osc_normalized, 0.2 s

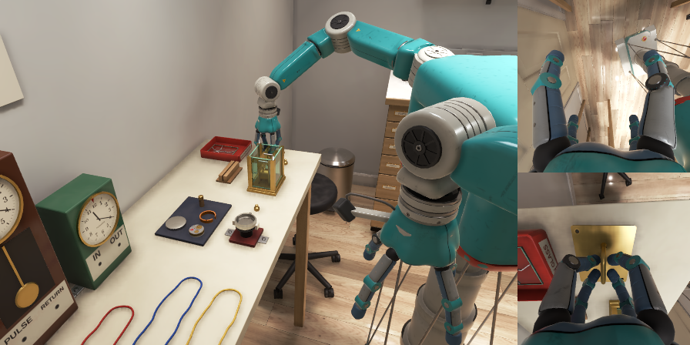R 466 -463 32, 0 -1 -100, -39 92 -1, 18, tips 0 -16 123, 16 0 123, 0 16 123, -16 0 123. L 299 340 234, 0 0 -100, 40 -91 0, 126, tips 0 73 123, 73 0 123, 0 -73 123, -73 0 123. Base. Camera 473 663 604, 2 -86 -51, -100 -1 -3

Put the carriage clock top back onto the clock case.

[0.002, -0.001, -0.005, 0.000, 0.000, 0.000, 0.83, 0.000, 0.017, 0.000, -0.017, 0.000, 0.001, 0.000, -0.017, 0.001, 0.013, 0.000, 0.001, 0.000, 0.000, 0.000, 0.000, 0.000, 0.000, -1.00, 0.000, 0.000, 0.000, 0.000, 0.000, 0.000, 0.000, 0.000, 0.000, 0.000, 0.000, 0.000, 0.000, 0.000, 0.000]
